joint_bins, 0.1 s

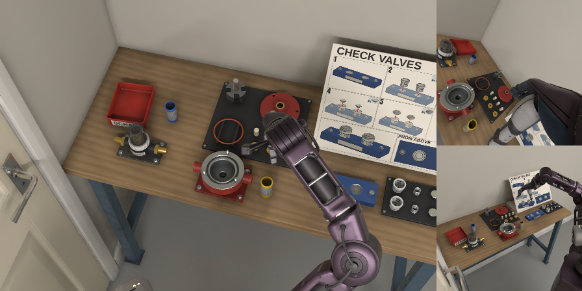R joints 155 50 -123 87 108 -81 31, 482 -261 269, 0 0 -100, 100 0 0, 81, tips 13 -10 103, 18 89 104, 3 90 105, -11 90 102, -24 88 86. Torso joints 450. Base. Camera -199 -138 1425, 51 0 -86, -8 -100 -4

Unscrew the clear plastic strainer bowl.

128 128 128 128 128 128 128 255 128 128 128 128 128 128 128 128 128 128 128 128 128 128 128 128 149 138 126
